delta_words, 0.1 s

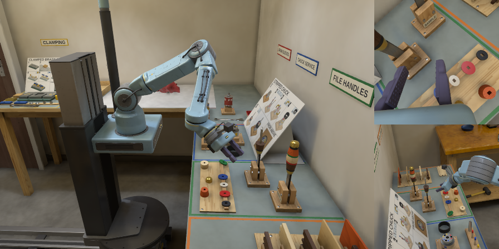R 150 469 758, 64 59 -49, -60 0 -80, 48. Base. Camera 592, -1 41 91, 100 2 0

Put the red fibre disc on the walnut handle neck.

R left 31 down 22 near 8 tipaway 1 cw 17 tipleft 1
